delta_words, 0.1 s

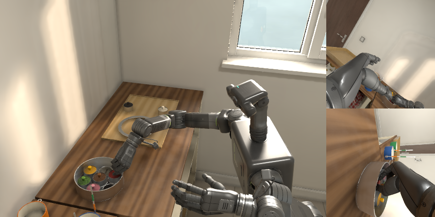R -205 949 989, -66 75 2, 0 2 -100, 6, tips 16 32 124, 16 60 126, 6 45 63, -10 43 55, -22 42 51. L 85 640 628, -62 14 77, 77 29 57, 96, tips 15 12 123, 21 -106 124, 4 -106 125, -13 -107 122, -28 -104 102. Base. Camera 1858, 0 53 85, 100 -1 0

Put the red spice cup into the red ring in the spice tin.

R left 1 tipaway 0 open 2t501498500i500501500m500500500r500499500l500500500 L right 0 B500500500
